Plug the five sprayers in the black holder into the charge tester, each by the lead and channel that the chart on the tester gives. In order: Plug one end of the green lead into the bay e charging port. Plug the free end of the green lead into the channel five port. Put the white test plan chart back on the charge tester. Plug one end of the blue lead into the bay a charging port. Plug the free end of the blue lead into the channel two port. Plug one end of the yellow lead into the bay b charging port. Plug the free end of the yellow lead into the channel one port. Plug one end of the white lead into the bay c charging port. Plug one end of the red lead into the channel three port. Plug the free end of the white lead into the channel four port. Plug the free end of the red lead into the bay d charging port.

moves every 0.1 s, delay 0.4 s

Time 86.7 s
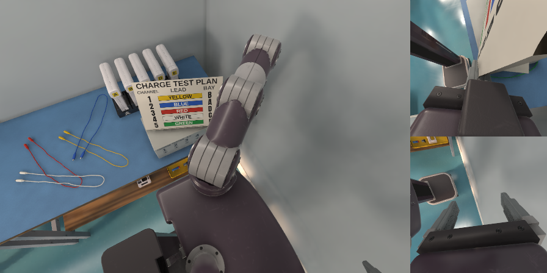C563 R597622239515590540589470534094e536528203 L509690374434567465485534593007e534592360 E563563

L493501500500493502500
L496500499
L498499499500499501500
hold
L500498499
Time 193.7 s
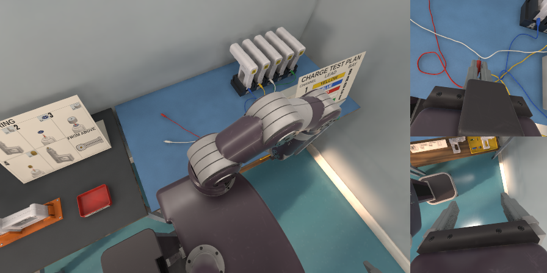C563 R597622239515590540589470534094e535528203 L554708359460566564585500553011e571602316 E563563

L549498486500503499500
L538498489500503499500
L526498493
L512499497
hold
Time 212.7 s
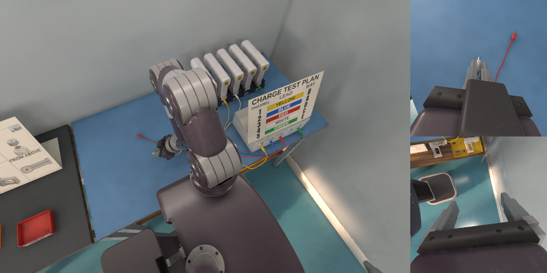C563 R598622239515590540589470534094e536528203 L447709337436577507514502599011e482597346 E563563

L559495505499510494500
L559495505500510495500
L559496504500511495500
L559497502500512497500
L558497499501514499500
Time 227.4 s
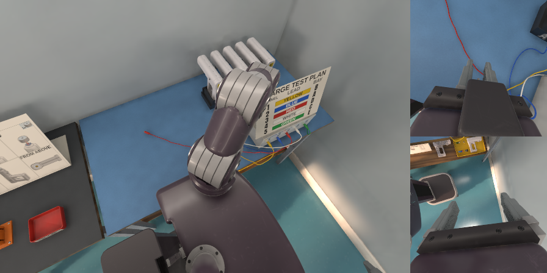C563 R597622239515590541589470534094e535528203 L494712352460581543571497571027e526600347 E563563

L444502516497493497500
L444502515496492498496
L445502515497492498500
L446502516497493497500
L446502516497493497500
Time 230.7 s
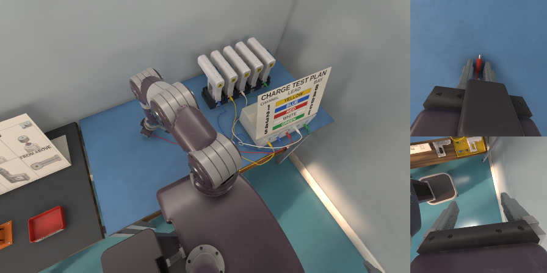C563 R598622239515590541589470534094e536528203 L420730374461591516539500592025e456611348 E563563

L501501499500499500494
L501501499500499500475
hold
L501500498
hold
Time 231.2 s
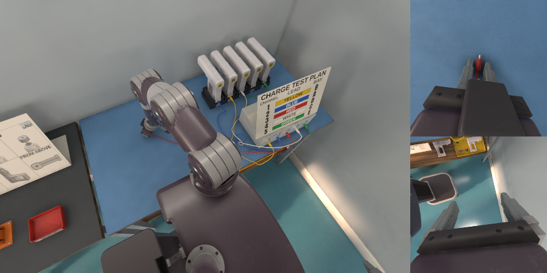C563 R598622239515590541589470534094e536528203 L419730374461591516539500592023e456611348 E563563

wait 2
L502491498
L504480497
L507470498
L512466499500502500500
L525469504499507500500
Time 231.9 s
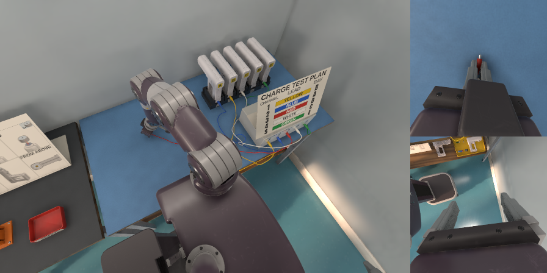C563 R598622239515590540589470534094e536528203 L420730374461591516538500593010e456610348 E563563

L538475509498512499500
L548483513498516498500
L552488515499519498500
L553490515499519498500
L553490515498519498500
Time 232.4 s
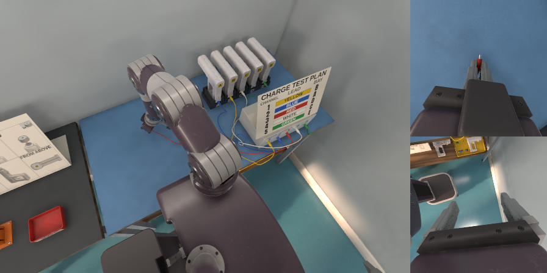C563 R598622239515590540589470534094e536528203 L430714375463591519546500589010e463595349 E563563

L554490515498519497500
L554490515499519497500
L552490514499519497500
L547491514499517498500
L537493511499513498500
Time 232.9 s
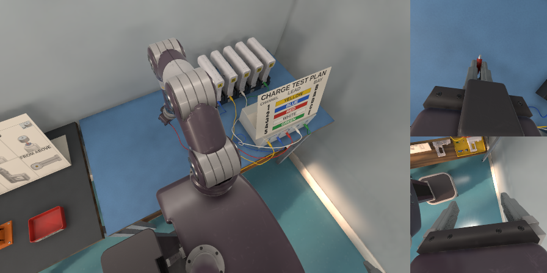C563 R598622239515590540589470534094e536528203 L454709382472592526570502571010e478588354 E563563

L526495507499509498500
L514496503500505499500
hold
hold
L500499500
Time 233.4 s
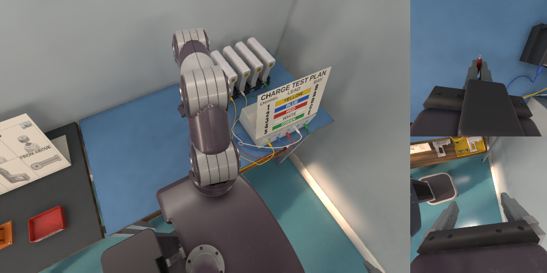C563 R598622239515590540589470534094e535528203 L477706389483594530587500549010e491584356 E563563

hold
B506500500
B515500500
B526500500
B537500500
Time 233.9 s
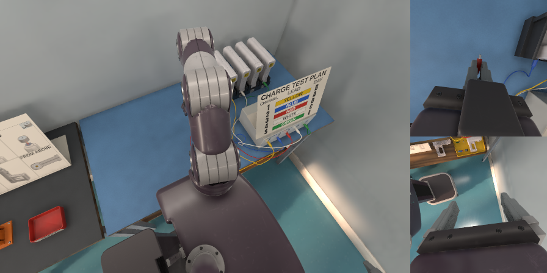C563 R598622239515590540589470534094e536528203 L479705390484594530589500546010e492583356 E563563

B547500500
B555499500
B561499499
B565500499
B568500500
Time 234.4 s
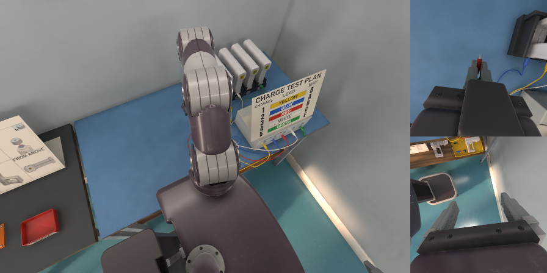C563 R598622239515590541589470534094e537528203 L480705390484594531589500546010e493583357 E563563

B570499500
B568499500
B564500499
B560500499
B554500500
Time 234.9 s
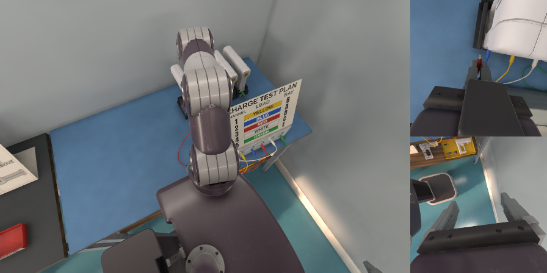C563 R598622239515590541589470534094e539528205 L479705390484594530589500546010e496583358 E563563

B545500500
B535500500
B524500500
B513500500
hold
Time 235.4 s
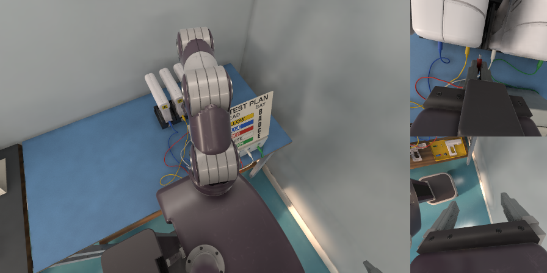C563 R597622239515590540589470534094e536528203 L478705389484594530589500546010e493583356 E563563

hold
hold
hold
hold
hold
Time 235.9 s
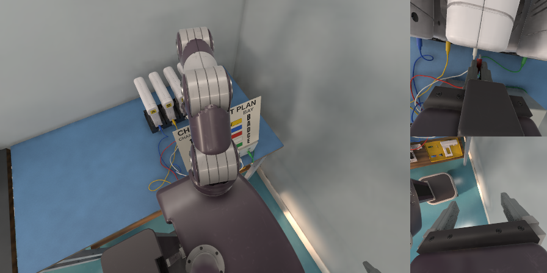C563 R597622239515590540589470534094e535528203 L479705390484594530589500546010e491583356 E563563

hold
hold
L504504502
L509510505
L515516508499500500500
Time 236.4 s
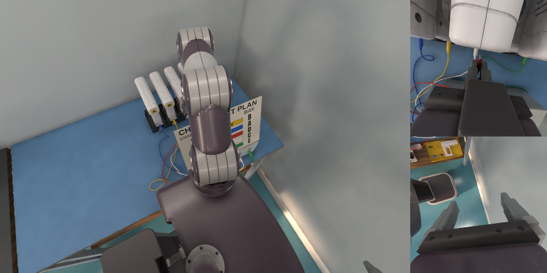C563 R598622239515590540589470534094e535528203 L479705390484594530589500546010e491583356 E563563

L517517510
L515515508499500499500
L510510506
L505505503
L502501501
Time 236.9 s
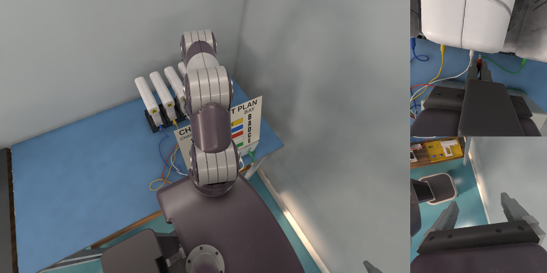C563 R598622239515590540589470534094e536528203 L483710393484594529589500546010e496590360 E563563

hold
hold
L505503503502500501500
L509507507504500502500
L512509508505500503500
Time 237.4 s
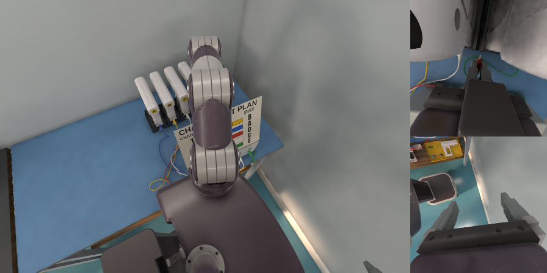C563 R598622239515590540589470534094e536528203 L487715395485595529589500546010e498593361 E563563

L512508509506500503500
L510507508505500502500
L506505508503500502500
L501502506502500501500
L499500504
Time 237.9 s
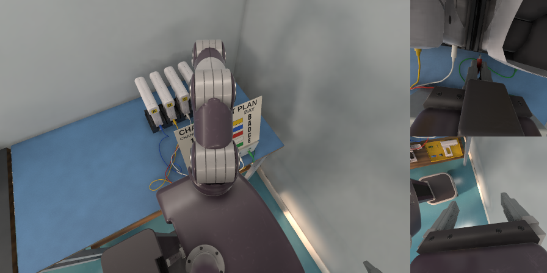C563 R598622239515590540589470534094e536528203 L491718398482593533589500546010e503598362 E563563

L498499503
L498499503
hold
L499499502
hold
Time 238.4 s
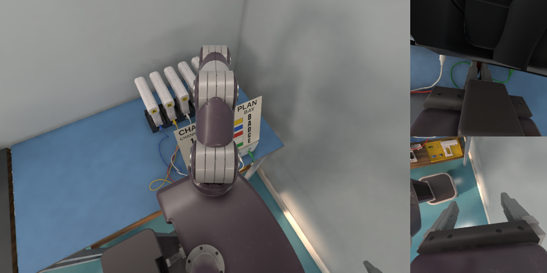C563 R598622239515590540589470534094e536528203 L492720402480591538589500546010e504601362 E563563

hold
L498499503
L497499505
L496499507
L496499508
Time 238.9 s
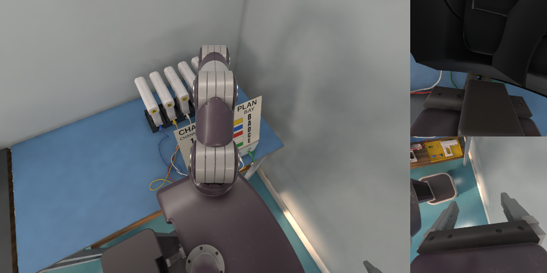C563 R598622239515590540589470534094e535528203 L492720402480591537589500546010e504601363 E563563

hold
hold
L499499502
L500499500
L500499498
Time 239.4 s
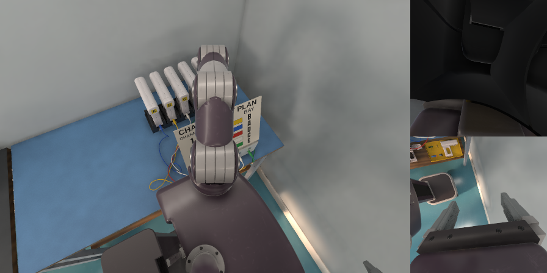C563 R597622239515590541589470534094e535528203 L491720404481591537589500546010e503601364 E563563

L501499497
hold
hold
hold
hold
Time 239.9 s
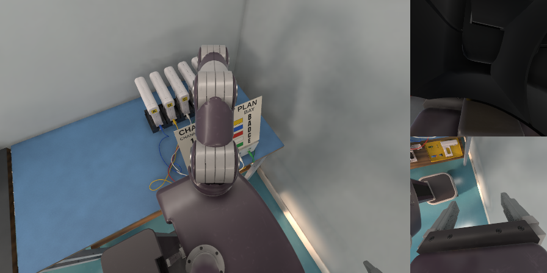C563 R598622239515590540589470534094e536528202 L492720403480590538589500546010e504601363 E563563

L500498499500500500515
L500498499500500500506
hold
L500499499
hold
hold
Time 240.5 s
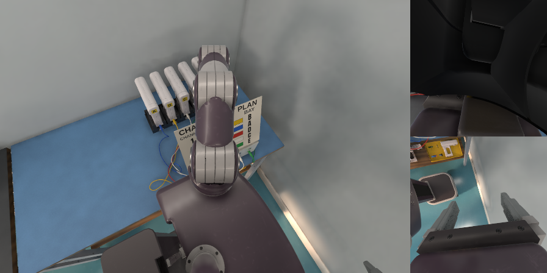C563 R598622239515590540589470534094e536528203 L492720403480591538589500546024e504601363 E563563

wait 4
L501492496498500499500
L502485494497500498505
L500480491496500498500
L495479488496500498507
L486476483496500498500
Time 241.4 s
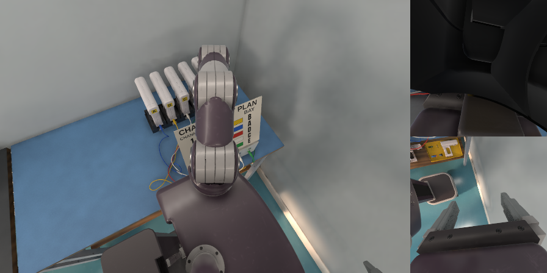C563 R598622239515590540589470534094e536528203 L492720403480591537589500546016e504600363 E563563

L478474479497500499519
L473480479
L471489480499500499509
L476496485
L483498490
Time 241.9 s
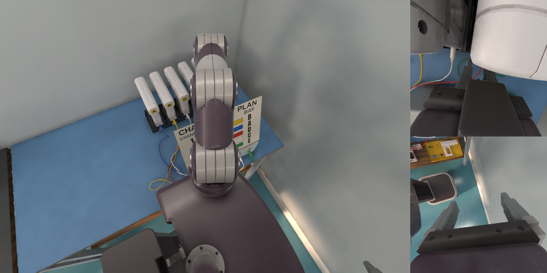C563 R598622239515590540589470534094e535528203 L488709397484593532589500546041e498587359 E563563

L491499494
hold
hold
hold
hold
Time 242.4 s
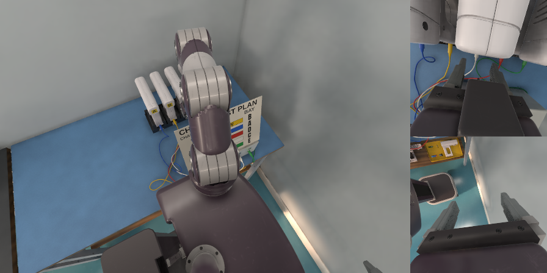C563 R598622239515590540589470534094e536528203 L477705390485594531589499546055e490583355 E563563

B494500500
B484500500
B472500500
B461500500
B451500501
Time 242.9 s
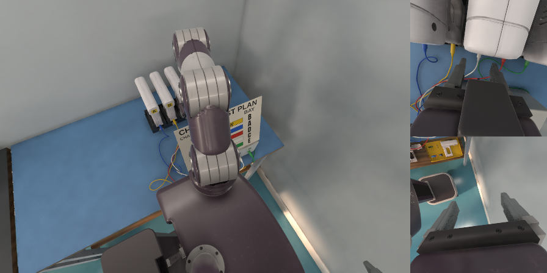C563 R597622239515590540589470534094e535528202 L475705389484594530589500546055e489583355 E563563

L498499498 B444500501
B438500501
B434500500
B432500500
B432499501
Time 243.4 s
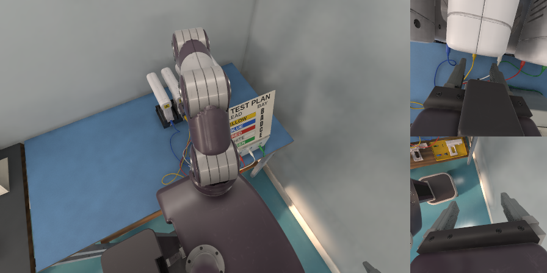C563 R597622239515590540589470534094e535528202 L476705389484594530589500546055e489583355 E563563

B434499501
B439500501
B446500501
B455500500
B464500500
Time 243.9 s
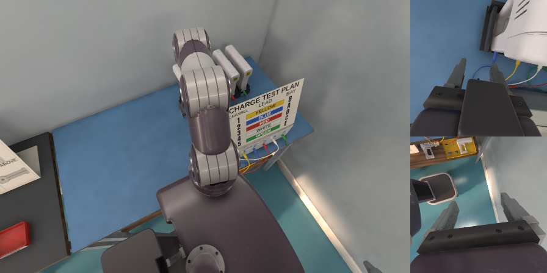C563 R598622239515590540589470534094e536528203 L476705389485594530589500546055e490583355 E563563

B475500500
B487500500
hold
hold
hold
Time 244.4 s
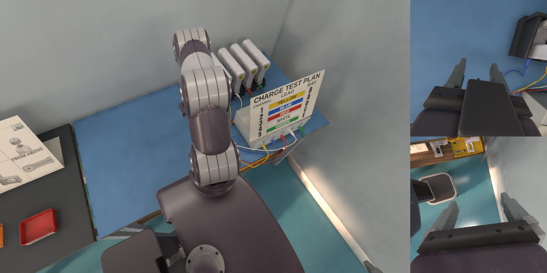C563 R598622239515590541589470534094e538528204 L477705390485594530589499546055e492583356 E563563

hold
hold
hold
hold
hold
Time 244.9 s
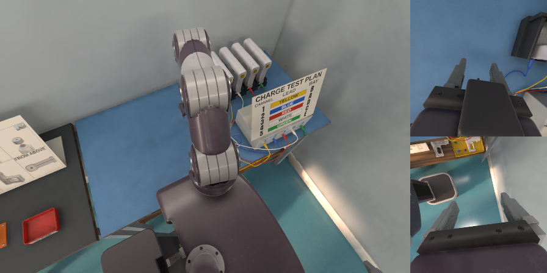C563 R597622239515590540589470534094e535528202 L476705389484594530589500546055e489583355 E563563

hold
hold
hold
hold
hold
